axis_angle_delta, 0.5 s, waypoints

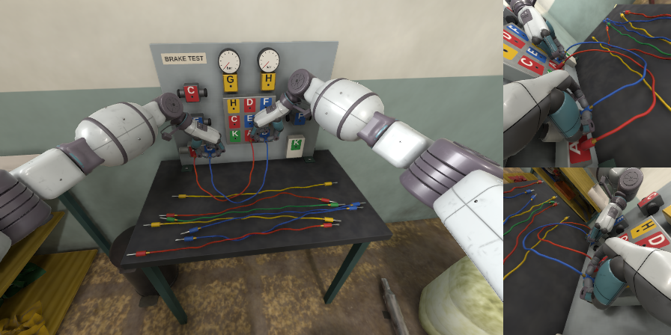R 956 -88 143, 22 0 -97, -1 100 0, 0, tips 25 43 133, 28 70 136, 9 56 79. L 939 134 86, 21 3 -98, -12 99 0, 0, tips 26 -42 134, 27 -70 136, 9 -56 79. Base. Head -3 38. Camera 254 -4 558, 79 -3 -62, -4 -100 0

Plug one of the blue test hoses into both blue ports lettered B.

right position: 0.5 0.0 -0.1; rotation: 0.09 0.50 -0.86 0.4; thumb: 0.0 1.2 -0.5; index: 0.2 -1.2 -0.7; middle: 0.0 0.0 0.0
left position: 0.5 0.1 0.0; thumb: -0.1 -1.2 -0.6; index: 0.2 1.2 -0.7; middle: 0.0 0.0 0.0
